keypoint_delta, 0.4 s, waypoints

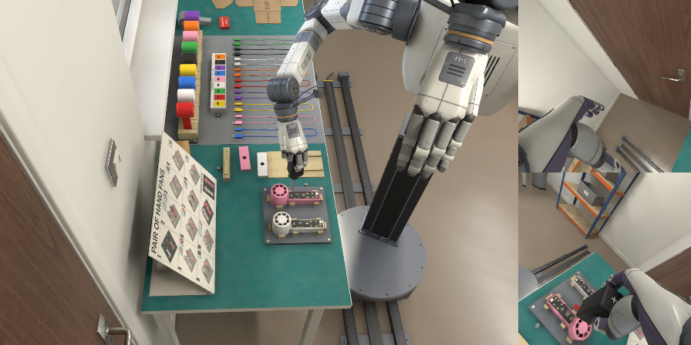R 139 1105 879, 3 100 1, 29 0 -96, 36, tips 15 20 124, 24 71 125, 6 71 125, -10 43 55, -22 42 51. L 242 511 453, 0 100 0, 41 0 91, 96, tips 15 12 123, 21 -106 124, 4 -106 125, -13 -107 122, -28 -104 102. Base. Camera 1342, 2 80 60, 100 -2 0

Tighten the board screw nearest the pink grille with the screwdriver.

R500502500504500486496500514t503535488i498482495m499483494r500500500l500500500 L500500500 B500500500
